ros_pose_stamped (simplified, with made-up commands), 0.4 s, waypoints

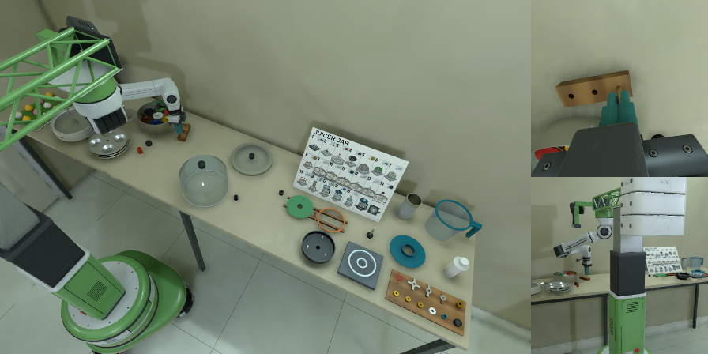R 699 52 884, 0 0 -100, -93 -36 0, 5. Base. Camera -149 -815 1977, 57 24 -79, 45 -89 4
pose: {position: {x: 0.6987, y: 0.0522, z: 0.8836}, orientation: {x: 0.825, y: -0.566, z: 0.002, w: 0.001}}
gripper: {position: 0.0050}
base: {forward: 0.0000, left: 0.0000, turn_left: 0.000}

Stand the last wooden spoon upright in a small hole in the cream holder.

pose: {position: {x: 0.7059, y: 0.0624, z: 0.9496}, orientation: {x: 0.880, y: -0.474, z: 0.000, w: 0.001}}
gripper: {position: 0.0000}
